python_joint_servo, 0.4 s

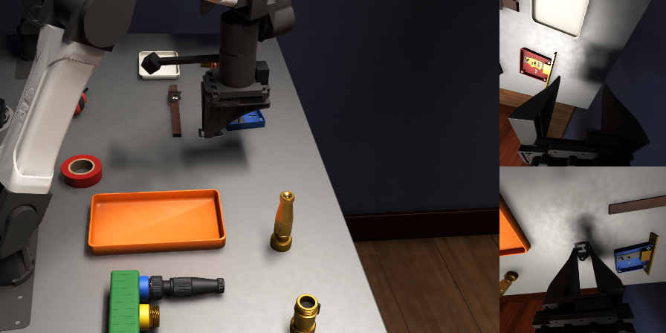R joints 33 31 79 69 90 33, 360 -79 906, 0 0 -100, 0 100 0, 23. L joints 0 24 77 79 89 4, 398 293 962, 0 -2 -100, -6 100 -2, 75. Camera 222 -906 1489, 20 76 -62, 98 -20 7
right.servo_j([0.570, 0.545, 1.386, 1.205, 1.571, 0.574])
right.gripper.move(0.023)
left.servo_j([0.001, 0.426, 1.342, 1.371, 1.548, 0.066])
left.gripper.move(0.075)

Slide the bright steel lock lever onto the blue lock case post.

right.servo_j([0.569, 0.690, 1.135, 1.325, 1.571, 1.212])
right.gripper.move(0.022)
